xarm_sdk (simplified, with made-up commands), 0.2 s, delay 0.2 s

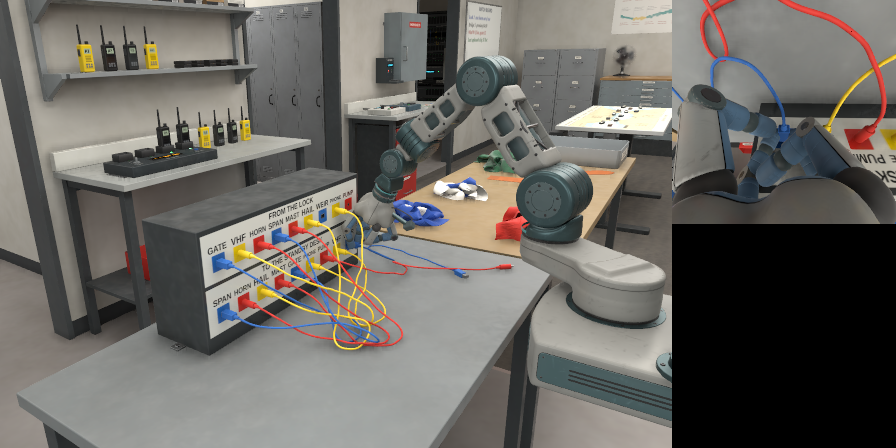R 682 -154 79, 44 -2 -90, 64 71 30, 26, tips 0 -25 127, -23 0 98, 0 20 157, -20 0 157. Base. Camera -8 963 571, 54 -78 -31, -83 -56 -2
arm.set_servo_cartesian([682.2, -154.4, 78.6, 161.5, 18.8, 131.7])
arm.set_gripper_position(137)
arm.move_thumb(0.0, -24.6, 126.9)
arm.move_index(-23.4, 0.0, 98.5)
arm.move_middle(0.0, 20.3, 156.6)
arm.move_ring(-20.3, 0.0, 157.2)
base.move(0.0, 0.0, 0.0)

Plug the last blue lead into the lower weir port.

arm.set_servo_cartesian([680.2, -154.6, 78.4, 161.6, 18.7, 131.8])
arm.set_gripper_position(189)
arm.move_thumb(0.0, -24.7, 127.0)
arm.move_index(-23.4, 0.0, 98.4)
arm.move_middle(0.0, 30.3, 154.6)
arm.move_ring(-30.7, 0.0, 155.3)
